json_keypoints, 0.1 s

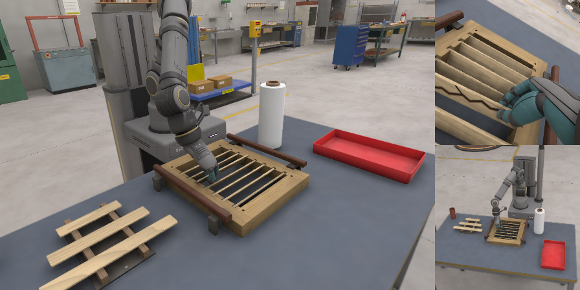R 402 -109 41, -29 30 -91, 93 -12 -33, 1, tips 13 32 104, 20 45 105, 5 46 105. Base. Camera 859 -496 420, -66 61 -44, 69 72 -3
{"arm": {"points": [435.8, -144.9, 149.7, 391.8, -107.3, 44.1, 411.4, -109.9, 37.1], "thumb": [12.6, 31.7, 103.9], "index": [20.1, 44.9, 105.1], "middle": [5.1, 45.7, 104.8]}, "base": [0.0, 0.0, 0.000]}

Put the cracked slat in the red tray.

{"arm": {"points": [457.8, -147.1, 154.7, 402.0, -108.1, 55.4, 419.9, -109.9, 46.6], "thumb": [14.5, 45.9, 97.9], "index": [18.1, 36.7, 101.5], "middle": [4.7, 39.2, 101.6]}, "base": [0.1, 0.0, 0.000]}
